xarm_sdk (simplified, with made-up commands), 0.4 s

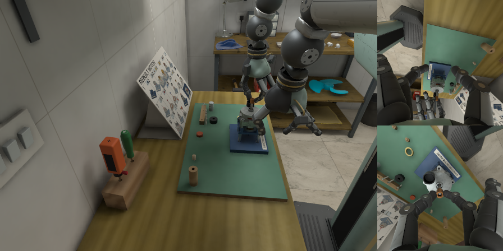R 432 0 1048, -4 1 -100, -81 59 4, 11, tips 0 -16 145, 23 91 138, 0 13 147, -23 92 138. L 382 235 1079, 4 -17 -98, 98 21 0, 46, tips 0 33 145, 23 -102 130, 0 -31 146, -23 -102 130. Base. Camera 489 771 1459, 19 -79 -58, -98 -20 -4
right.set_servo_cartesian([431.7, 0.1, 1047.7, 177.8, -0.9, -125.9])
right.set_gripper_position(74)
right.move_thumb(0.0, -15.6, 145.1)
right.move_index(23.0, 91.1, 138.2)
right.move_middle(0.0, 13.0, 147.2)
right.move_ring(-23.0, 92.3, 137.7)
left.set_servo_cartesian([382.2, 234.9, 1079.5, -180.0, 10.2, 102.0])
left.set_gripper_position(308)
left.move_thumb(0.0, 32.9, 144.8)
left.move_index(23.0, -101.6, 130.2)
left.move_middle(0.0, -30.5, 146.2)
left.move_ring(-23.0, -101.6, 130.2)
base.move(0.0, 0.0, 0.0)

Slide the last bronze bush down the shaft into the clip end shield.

right.set_servo_cartesian([432.5, 1.1, 1025.3, 178.0, -5.3, -125.9])
right.set_gripper_position(0)
right.move_thumb(0.0, -10.6, 143.5)
right.move_index(23.0, 91.6, 137.9)
right.move_middle(0.0, 6.0, 144.3)
right.move_ring(-23.0, 95.6, 135.0)
left.set_servo_cartesian([382.4, 235.4, 1079.3, -180.0, 10.1, 102.0])
left.set_gripper_position(310)
left.move_thumb(0.0, 33.6, 144.9)
left.move_index(23.0, -103.1, 129.5)
left.move_middle(0.0, -30.6, 146.4)
left.move_ring(-23.0, -103.1, 129.5)
base.move(-0.1, 0.0, 0.0)
